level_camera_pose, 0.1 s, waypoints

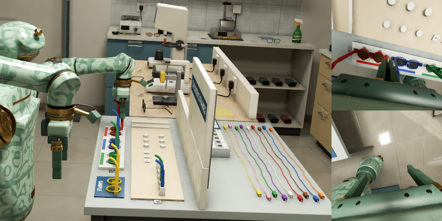R -227 523 1271, 0 100 0, 6 0 -100, 110. L -134 653 2150, 2 100 0, 6 -1 -100, 7. Base. Camera 751, 2 28 96, 100 -6 0
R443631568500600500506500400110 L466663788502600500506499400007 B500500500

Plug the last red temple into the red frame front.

L465664787501600499506499400000
